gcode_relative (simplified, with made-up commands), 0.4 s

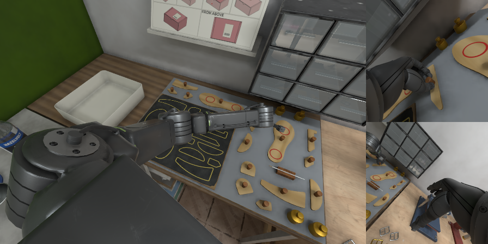R 399 -341 292, 33 9 -94, 91 24 34, 81, tips 13 -10 103, 18 89 104, 3 90 105, -11 90 102, -24 88 86. L 674 93 37, 18 5 -98, -95 -25 -18, 11, tips 13 -28 105, 20 -51 105, 6 -52 105, -8 -35 48, -18 -35 44. Base. Head 40 52. Camera 111 46 614, 47 40 -79, 64 -77 0

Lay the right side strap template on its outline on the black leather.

T1 G91 G1 X0.3 Y-0.1 Z-0.1
T2 G91 G1 X-37.5 Y28.4 Z30.9 A0.2 B0.1 C-14.5 S0.0
T2 M100 (thumb) 0.9 -1.2 -0.9
